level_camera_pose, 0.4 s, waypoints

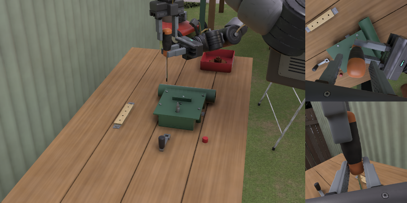R 47 511 1261, -84 0 -54, -54 0 84, 26. L 47 445 1259, 3 100 -5, 84 1 54, 52. Base. Camera 721, -1 49 87, 100 1 0
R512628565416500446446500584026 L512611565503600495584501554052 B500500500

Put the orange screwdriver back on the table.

R512628565416500446446500584000 L512599565502600495584501554052
